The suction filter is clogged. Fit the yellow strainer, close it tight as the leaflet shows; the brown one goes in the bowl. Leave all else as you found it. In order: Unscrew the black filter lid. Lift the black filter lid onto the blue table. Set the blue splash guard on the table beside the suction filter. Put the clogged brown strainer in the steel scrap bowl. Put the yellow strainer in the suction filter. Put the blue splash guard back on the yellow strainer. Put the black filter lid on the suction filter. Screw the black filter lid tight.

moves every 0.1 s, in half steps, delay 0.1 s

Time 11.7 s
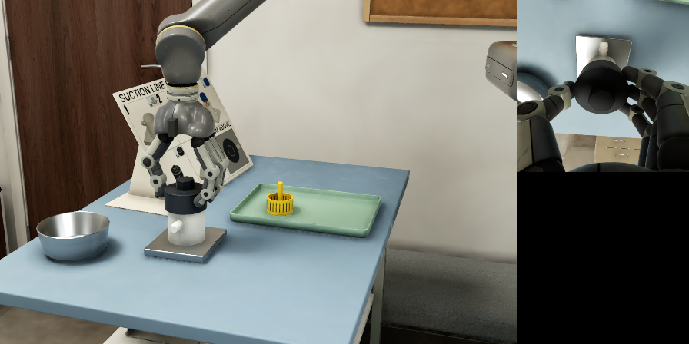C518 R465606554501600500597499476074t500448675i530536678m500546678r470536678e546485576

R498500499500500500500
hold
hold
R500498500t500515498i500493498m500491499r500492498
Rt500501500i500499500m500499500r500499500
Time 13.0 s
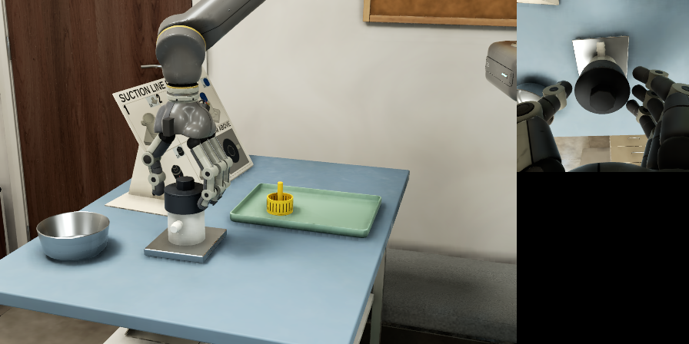C518 R465606554500600500589500455096t500439676i530556678m500558678r470556678e546484575

R498500499501596498500
R498500499501602498500
R500500500502604501500
R500500500502606501500e502492465
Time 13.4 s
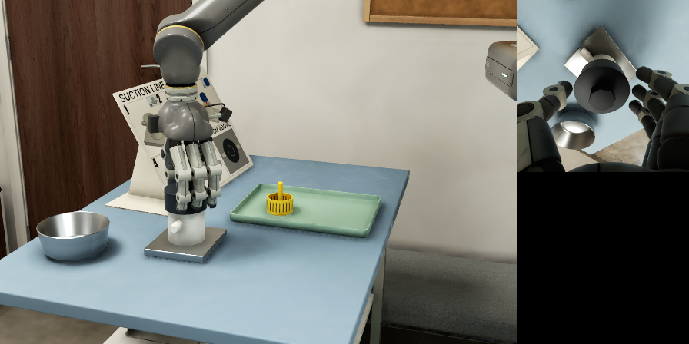C518 R464606554501600500537500407094t500440676i530557678m500557678r470558678e546484570

R500498500500606500500
R498498499500604500500
R499500502500606500500
R499500502500606500500
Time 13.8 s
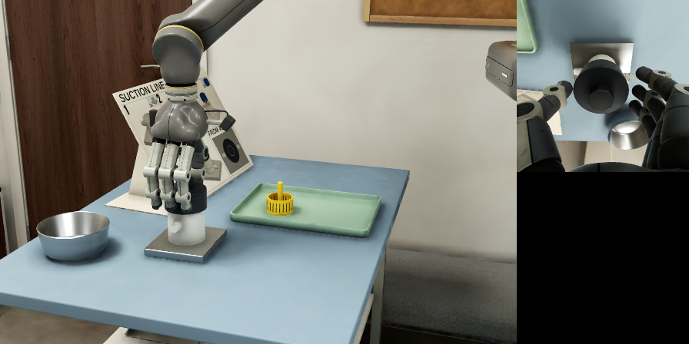C518 R464606554500600500457500410094t500440676i530557678m500557678r470558678e546482563

R499500502500606500500
R500500500500604500500
R502500501500604500500
R501500503502606501500
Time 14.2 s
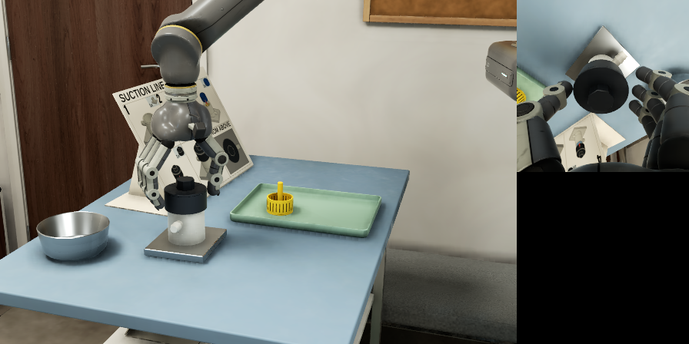C518 R464606554500600500404500470094t500440676i530557678m500557678r470558678e546483557

R499500502502606501500
R500500500500606500500
R501500503500604500500
R501500503500604500500
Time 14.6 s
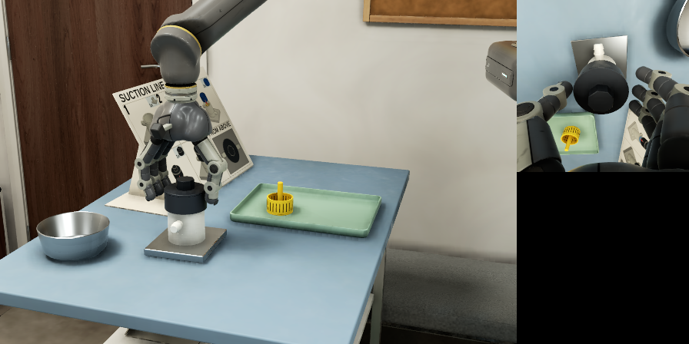C518 R464606554500600500414500551094t500440676i530557678m500557678r470558678e547484550

R502500501500606500500
R503500499500606500500
R502500501500604500500
R500500500502606501500
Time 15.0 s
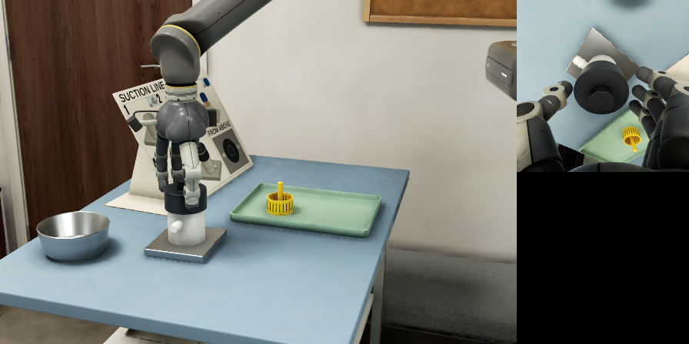C518 R465606554501600500479500598094t500440676i530557678m500557678r470558678e548486544

R500500500502606501500e507520458
R503500499500604500500
R503500499500604500500
R502500501502606501500
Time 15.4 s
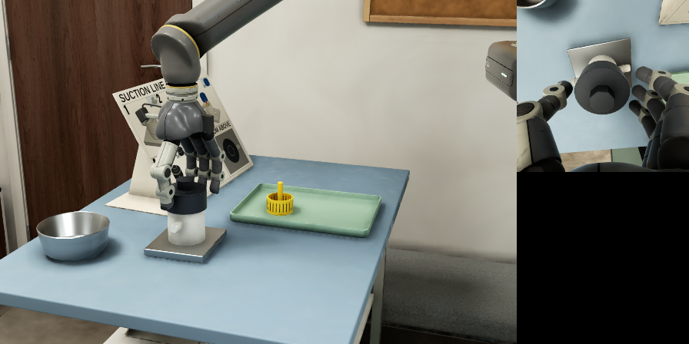C518 R465606554500600500557500582094t500440676i530557678m500557678r470558678e549489536

R500500500502606501500
R501500498500602500500
R501500498500586500500
R500500500500566500500
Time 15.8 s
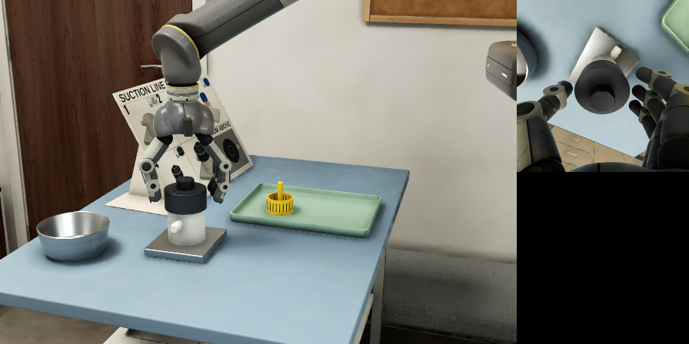C518 R465606554500600500599500514094t500440676i530557678m500557678r470558678e550494530

R500500500500538500500
R500500500
hold
hold
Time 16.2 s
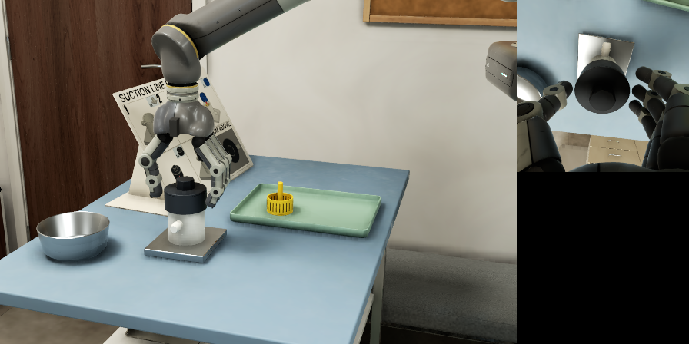C518 R465606554500600500598500481094t500440676i530557678m500557678r470558678e551496528

Rt500509500i500492500m500492500r500492500
Rt500512500i500489500m500488500r500489500
Rt500511500i500488500m500488500r500489500
Rt500511500i500488500m500488500r500488500
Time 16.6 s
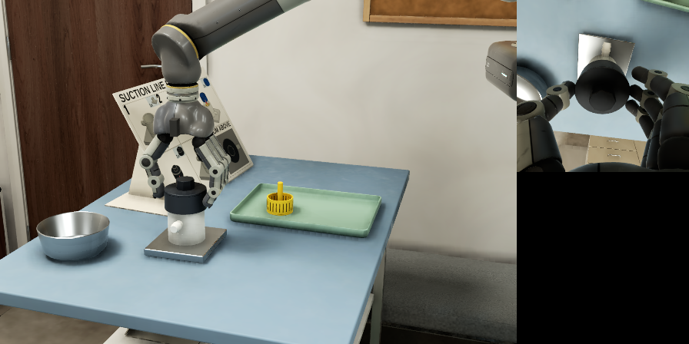C518 R465606554500600500598500482078t500447676i530549678m500549678r470550678e551496528

Rt500498500i500488500m500501500r500488500
Ri500488500r500488500
Rt500506499i500500499m500497499r500500499
Rt500518498i500498499m500491499r500498499
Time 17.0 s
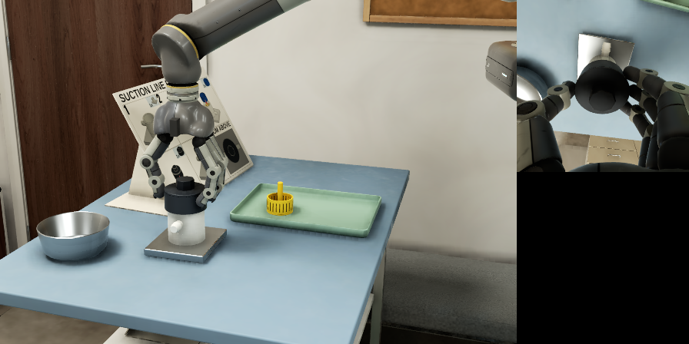C518 R465606554500600500598500482080t500446676i530538679m500550678r470538679e551496528

Rt500528496i500494498m500486499r500494498
Rt500528495i500490498m500485498r500490498
R502500501500492500500t500528495i500487498m500482498r500487498
R502500501500480500500
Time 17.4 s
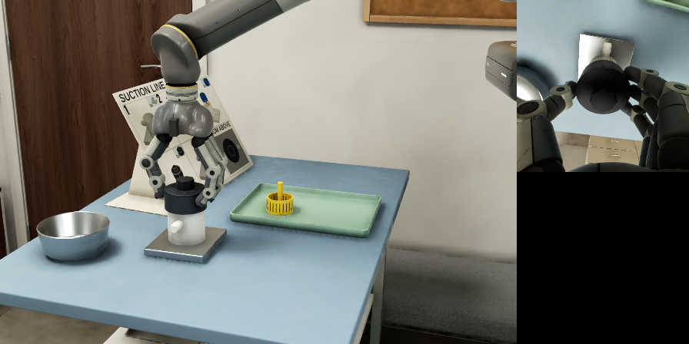C518 R465606554500600500599500483075t500451676i530539678m500549678r470539678e551496528

R502500501500462500500
R502500501500442500500
R502500501500424500500
R501500503500408500500
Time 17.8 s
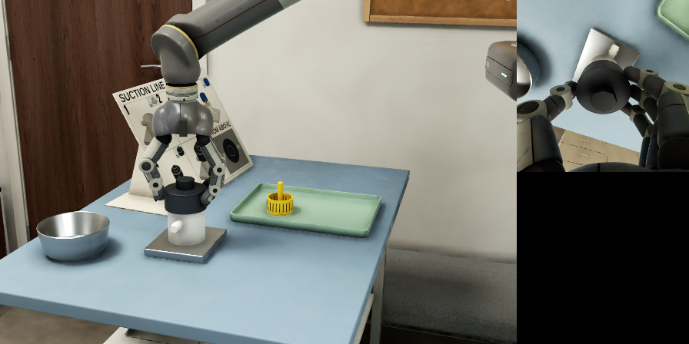C518 R465606554500600500598500519075t500451676i530538678m500549678r470539678e550494530

R501500503500398500500
R501498503500394500500
R501498504500394500500
R499500504500396500500
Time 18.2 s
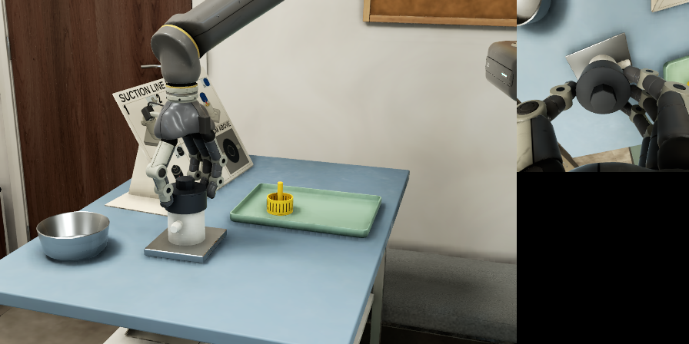C518 R465606554500600500556499583075t500451676i530538678m500549678r470539678e549489535

R499498504498396499500
R499498504498394499500
R497500503500396500500
R497498503500396500500
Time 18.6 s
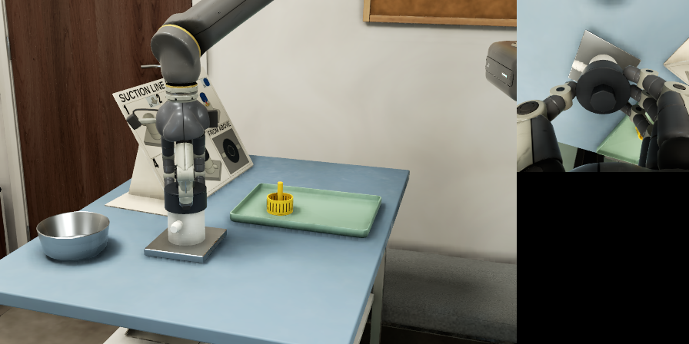C518 R465606554501600500478500598075t500451676i530538678m500549678r470539678e548486542

R497498503498394499500
R497500503498396499500
R495498503498396499500
R496498501498396499500
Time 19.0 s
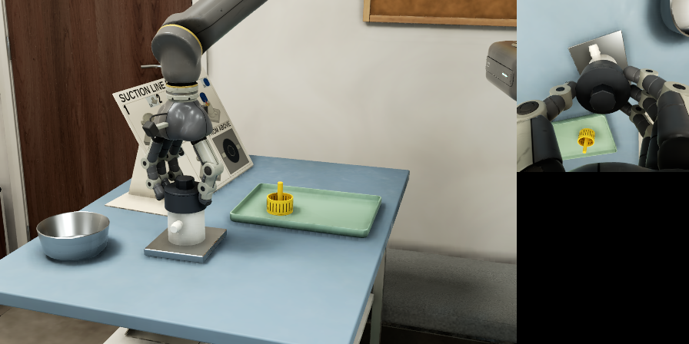C518 R465606554500600500414500551075t500450676i530538678m500549678r470538678e547483549

R496498501498396499500
R496498501500394500500
R496498499500396500500
R496498499498396499500
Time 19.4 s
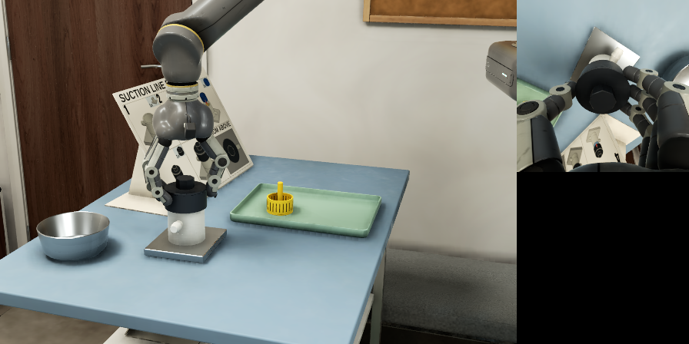C518 R465605554500600501404500472075t500450676i530538678m500548678r470538678e547482556

R496498499498394499500
R496498499500396500500e497504518
R497498497500396500500
R499498497500396500500
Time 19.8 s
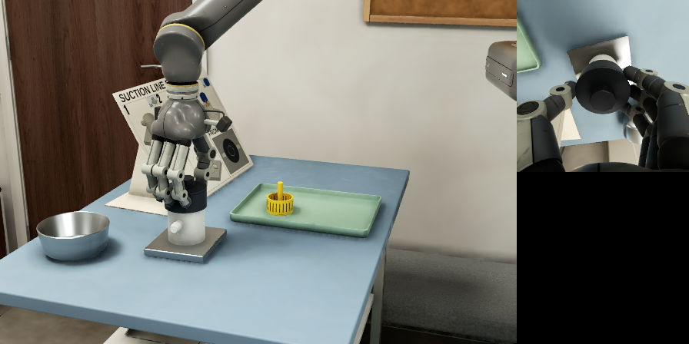C518 R465605554500600500455500411075t500450676i530538678m500548678r470538678e546481562

R499498497500396500500
R499498497500394500500
R499496497500394500500
R501496498500396500500
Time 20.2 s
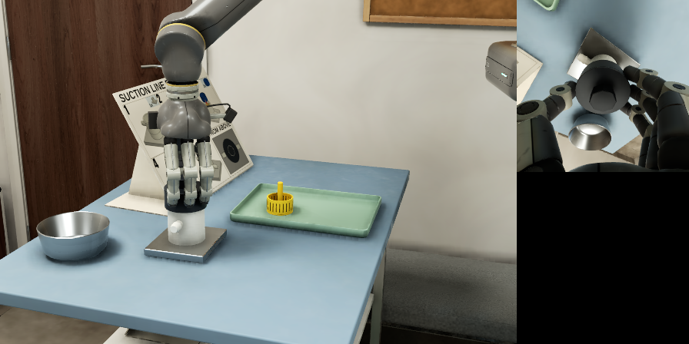C518 R465605554500600500535500406075t500450676i530538678m500548678r470538678e546482568

R501494498500398500500
R501494498500398500500
R501492498500408500500e501508532
R501492498500422500500e501508530
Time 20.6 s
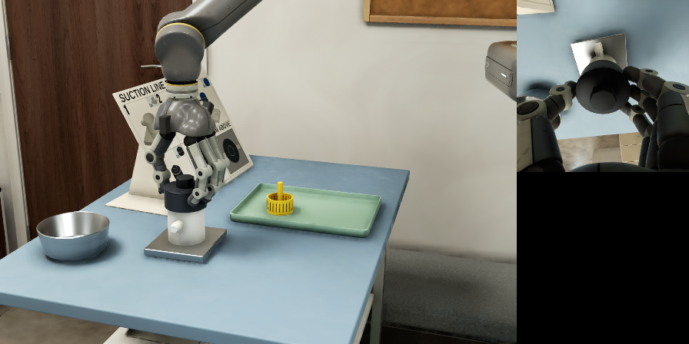C518 R465605554500600500591500459075t500450676i530538678m500548678r470538678e546483574

R502492501500446500500e500504519
R502498501500476500500
R500500500500494500500
R500500500
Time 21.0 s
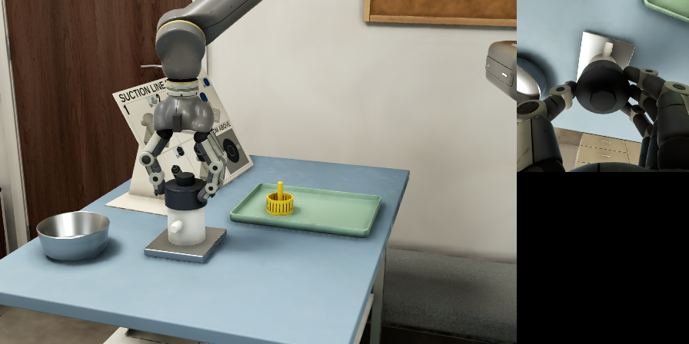C518 R465604554500600500600500491075t500450676i530538678m500549678r470538678e546484579

hold
R500492500
R500476500
R501464496
R503464484
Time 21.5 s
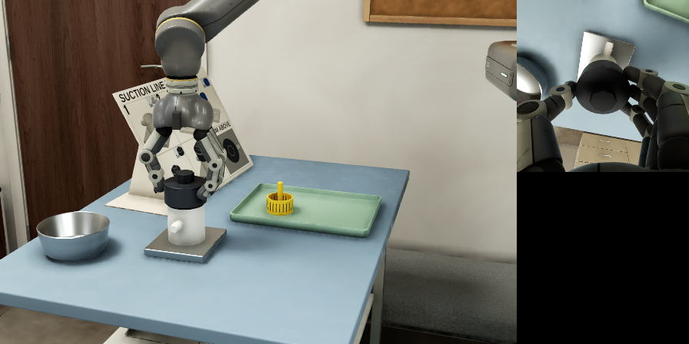C518 R465602554500600500600500491075t500450676i530538678m500549678r470538678e547483579

R505470462500504500500
R506472433500508500500
R507480410500514500500
R508500398501522498500
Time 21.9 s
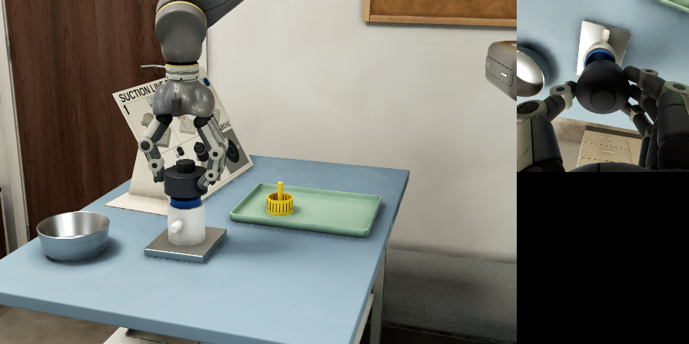C518 R466595546500600500599500488075t500450676i530538678m500549678r470538678e548478574

R508530398501526498500
R505558409500528500500
R502578427499526502500
R500592446499524502500
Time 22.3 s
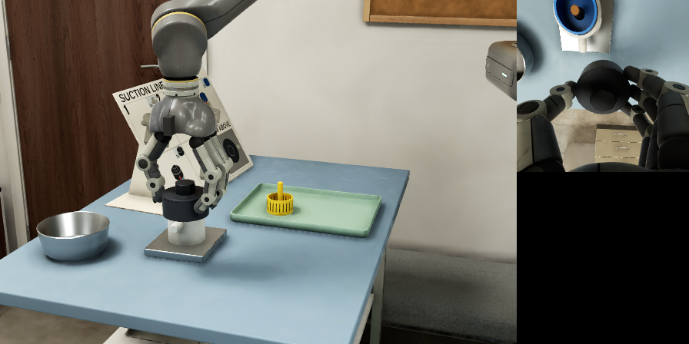C518 R468600524501600500595499469075t500450676i530538678m500549678r470538678e546484561

R499594464499518502500
R498582479499512502500
R499564491
R500544500
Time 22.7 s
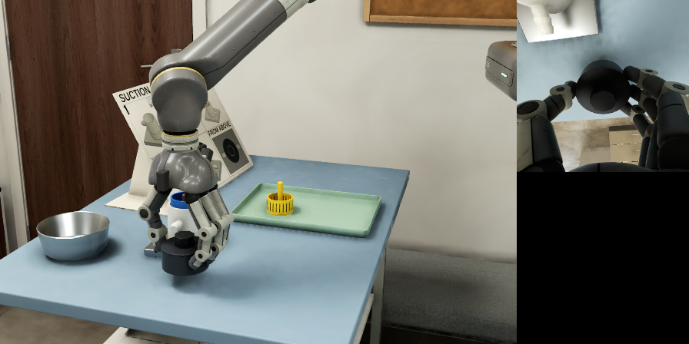C518 R468620514501600500589499455075t500450676i530538678m500549678r470538678e543500552

R499526502
R499510502
hold
hold
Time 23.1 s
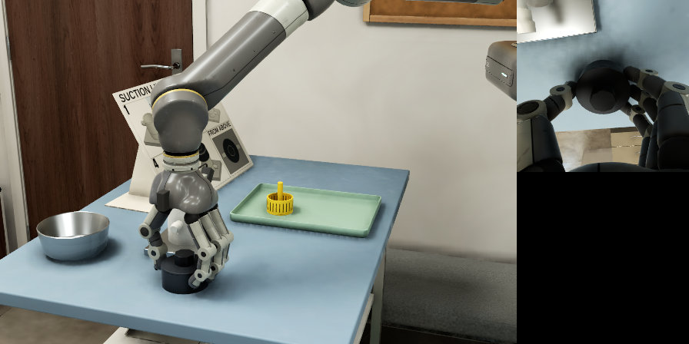C518 R468627514500600500589500455075t500450676i530538678m500549678r470538678e543505551

Rt500521497i500494499m500485499r500494499
Rt500509503i500514504m500497503r500514503
R500502500t500486506i500542503m500518504r500549500
Rt500464502i500573487m500535501r500570488
Rt500458498i500563481m500531498r500562481
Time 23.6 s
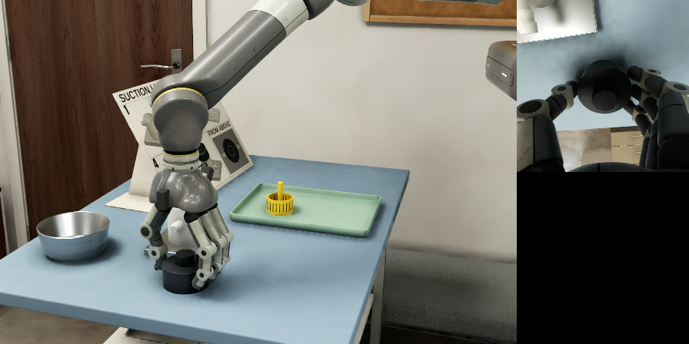C518 R468626514500600500589500455080t500450679i530554683m500554681r470556682e543505551

Rt500469495m500520496r500540479
Rt500486496i500516489m500511497
Rt500492497i500512490r500510492
Rt500496498
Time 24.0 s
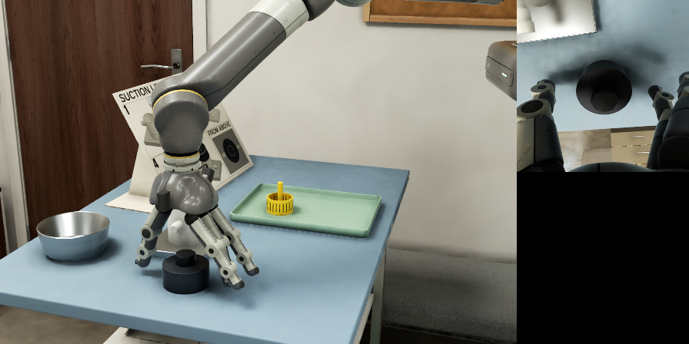C518 R468627514500600500589500455152t500411678i530616664m500586679r470620661e543505551

R500492500t500505499m500492500
R500474500t500512500m500488500
R499460502m500489499
R500454506t500509499m500490499
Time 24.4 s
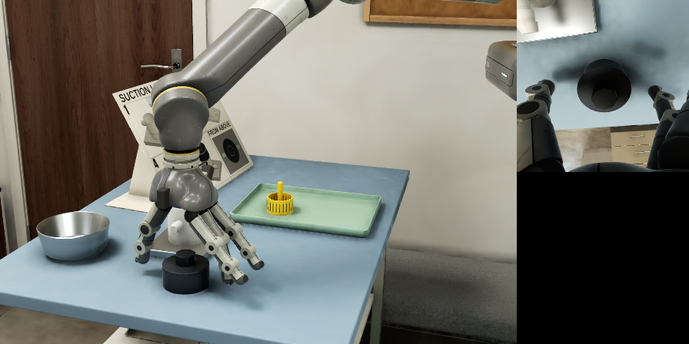C518 R468625514500600500589500455144t500414677i530624657m500582679r470625657e543503551

R499446516501504498500t500507499m500489499
R494428532501510498500t500507499m500488500
R493418550499518497500t500507499m500487500
R491418570499528497500t500507500m500487501
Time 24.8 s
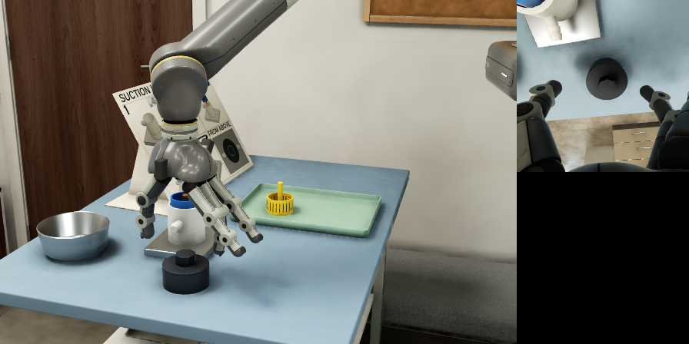C518 R467612518500600500588500452120t500424676i530625657m500568678r470625657e544493555

R490432587499534497500t500508500m500487500
R491456598499534497500t500509500m500488500
R494480601499530497500t500509500m500495500
R499504592499524497500t500510500m500496500
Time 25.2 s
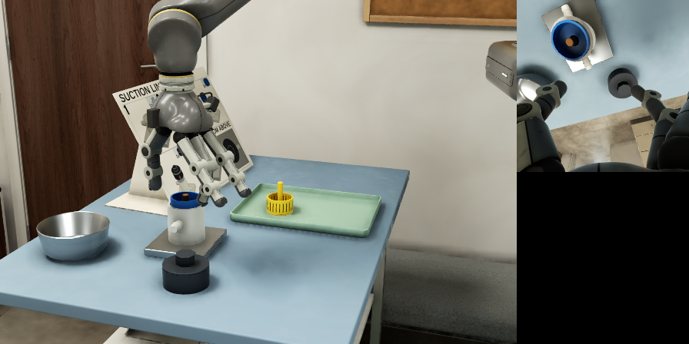C518 R465597536501600499574499433096t500433676i530625657m500553678r470625657e546481565

R500518573501516498500t500510500
R502522549t500510500
R502518526t500499500m500497500
R503510509t500506500i500496504m500484498r500497502
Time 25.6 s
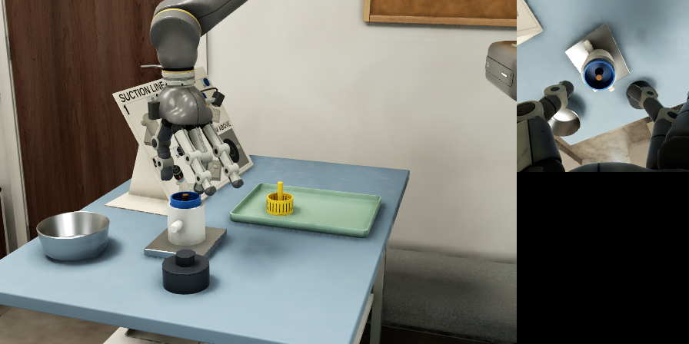C518 R464600553502600498565498424082t500443676i530625657m500549678r470625657e547481574

Ri500500501m500500501r500499500
Rt500505500m500504500r500501499
Rt500503500i500501499
R502506501t500506500m500495500
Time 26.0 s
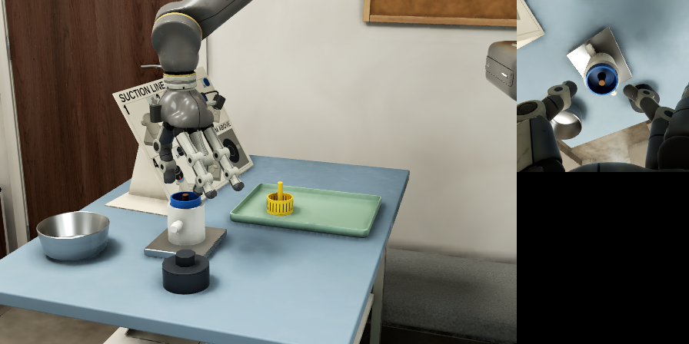C518 R465601554502600499565498424074t500448676i530624658m500545678r470623658e547482574

R501520503t500512500m500489500
R501532503500502500500t500512500
R500530500t500503500m500497500r500499501
R500522500t500502500m500498500
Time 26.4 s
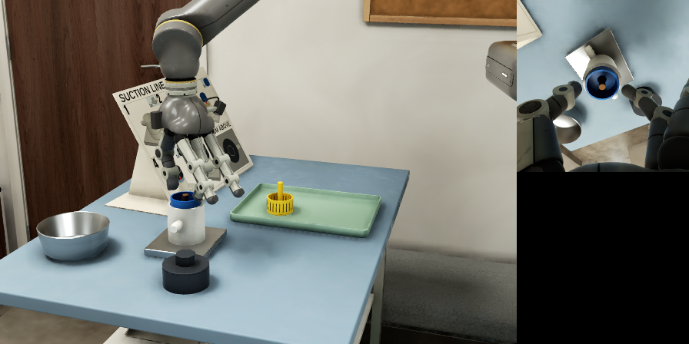C518 R465605554502600499564498424058t500457676i530623659m500539678r470625657e546484574

Rt500502500m500497500
Rt500507499i500499500m500491498r500497502
R500500500t500510498i500495504m500486497r500493506
Rt500511498i500492506m500485497r500493506
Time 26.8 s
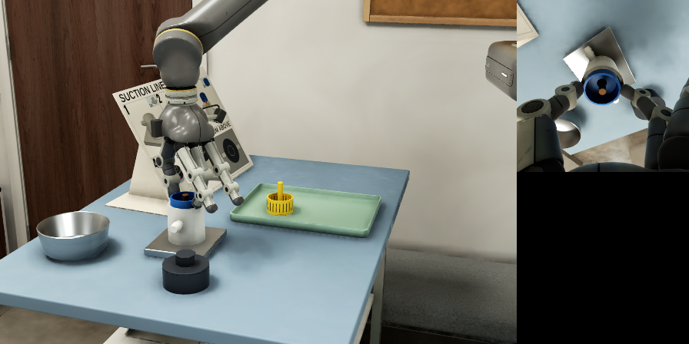C518 R465608554502600499564498423054t500459676i530622660m500537678r470623658e545486574

Rt500511498i500493505m500485497r500492506
Ri500496503r500492506
Rt500509498i500499501m500486497r500492506
Rm500487497r500492505
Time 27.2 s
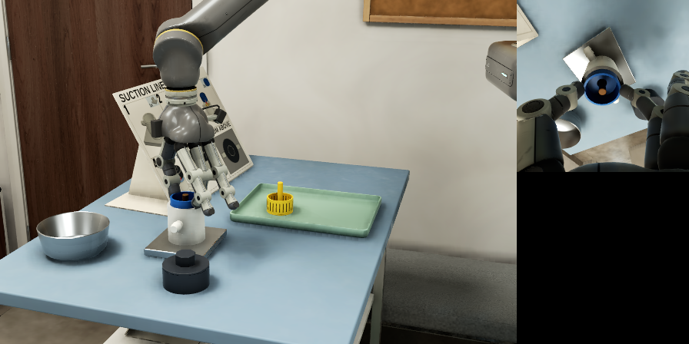C518 R465608554502600499564498423052t500460676i530608670m500536678r470614666e545486574

Rt500508499i500501499m500488498r500492505
Rr500493504
Rr500493504
Rt500507499i500497502m500489498
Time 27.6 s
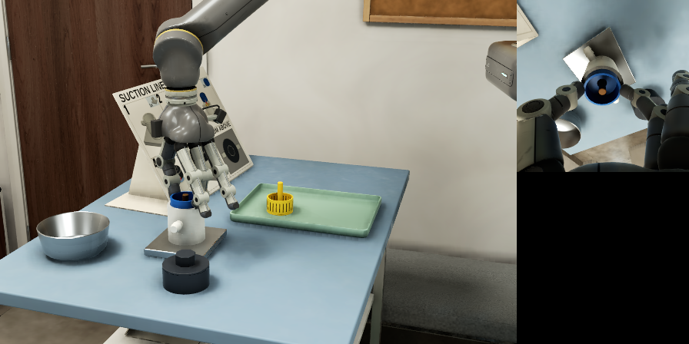C518 R465608554502600499564498423053t500460676i530608670m500536678r470605672e545486574

Ri500495503m500490498r500495502
Rt500506499
R500490500i500498501m500491498r500497501
R500474500i500498501r500497501
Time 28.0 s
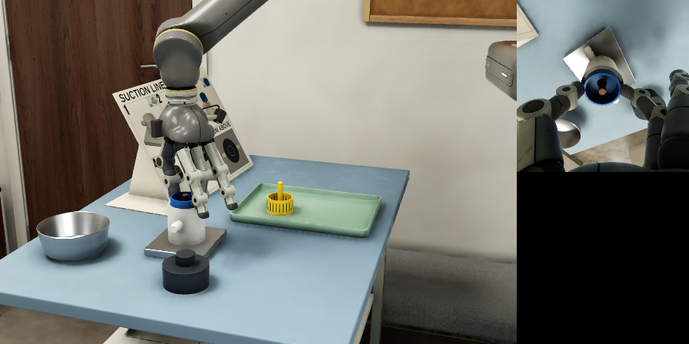C518 R465608554502600499564498423053t500460676i530604672m500536678r470598675e545486574

R502460501r500498501
R502454501
R510458503i500498501m500490498
R529466507
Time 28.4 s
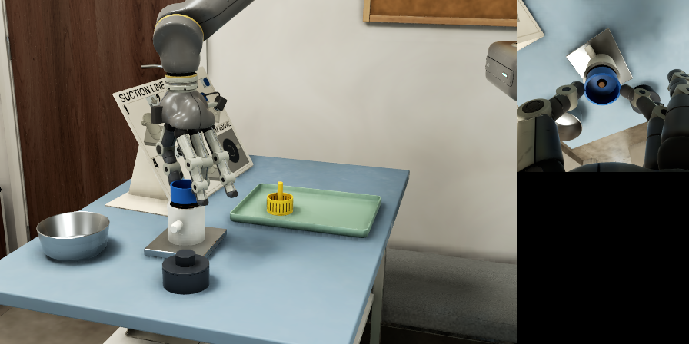C518 R465600554501600499564498423053t500460676i530603673m500536678r470596676e547481575

R557480511500504500500
R585498518500510500500i500498501r500499500
R597524524501514498500
R593552523501516498500
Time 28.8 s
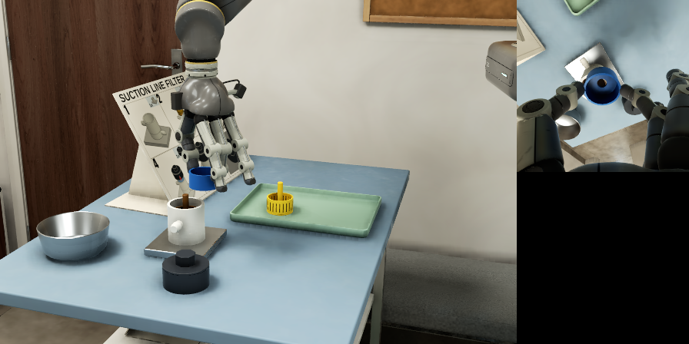C518 R477596557501600499561498421053t500460676i530601674m500536678r470595676e553468578

R582574519501516498500
R564586516499516497500
R544586514498512499500
R525578508500506500500
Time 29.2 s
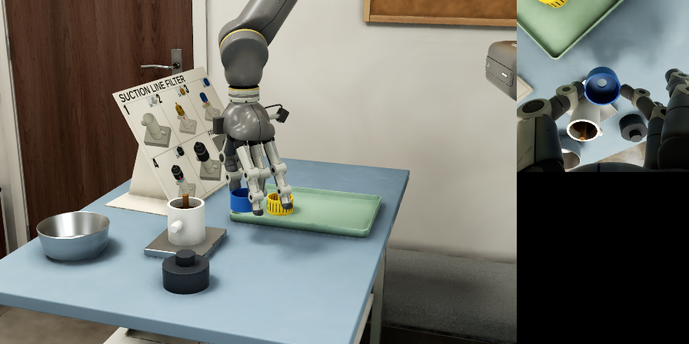C518 R495611562502600499551498414053t500460676i530600674m500536678r470594676e554466581

R511562504
R504542501500502500500
R502524501
hold
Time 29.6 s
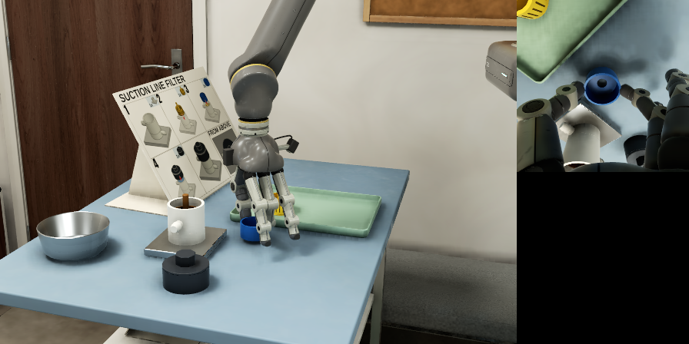C518 R498625563502600498548498412053t500460676i530600675m500536678r470594676e550474581

R500502500
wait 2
Rt500503499i500499500m500495499
Rt500501500i500499500m500499500
Rt500499500i500501500m500501500
Rt500497500i500501500m500503500
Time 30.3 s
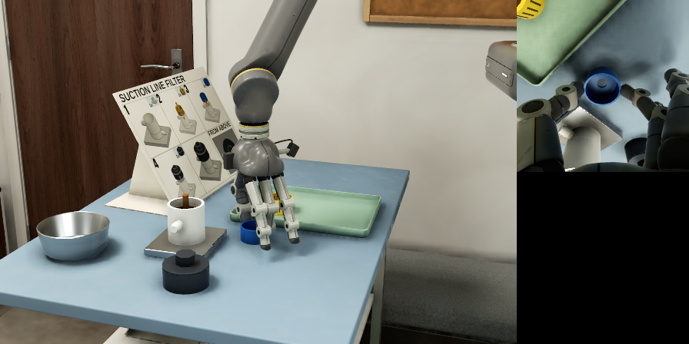C518 R498626563502600498548498412056t500459676i530600674m500538678r470594676e550475581

R500500500t500496500m500504500
Rt500493500i500505497m500508500r500507497
Rt500486500i500513492m500515500r500516492
Rt500484500i500518488m500517500r500517491
Ri500517488r500516490
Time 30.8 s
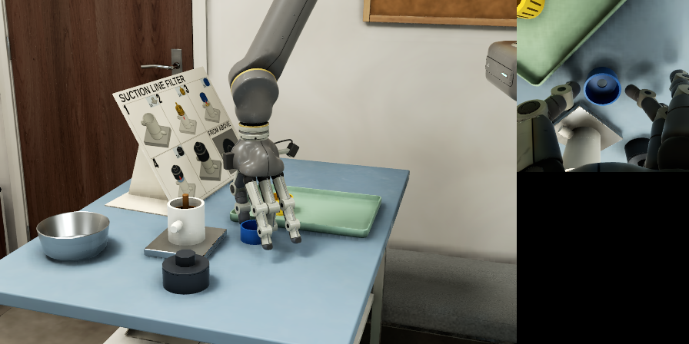C518 R498626563502600498548498412076t500449676i530608670m500549678r470605671e550475581

Rr500514489
Ri500507494r500512491
hold
Ri500504497
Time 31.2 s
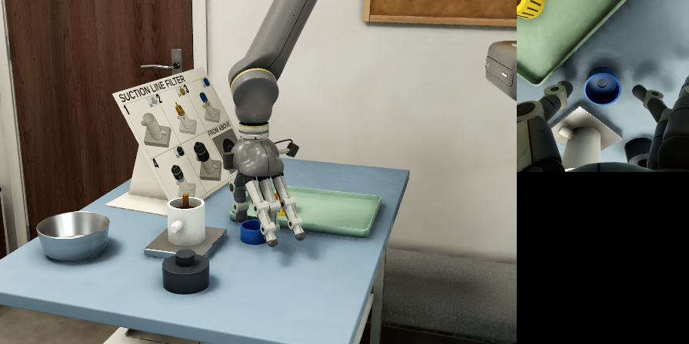C518 R498626563502600498548498412094t500440676i530622660m500558678r470622659e550475581

Rr500501499
hold
hold
R500480500t500507500m500493500r500501499
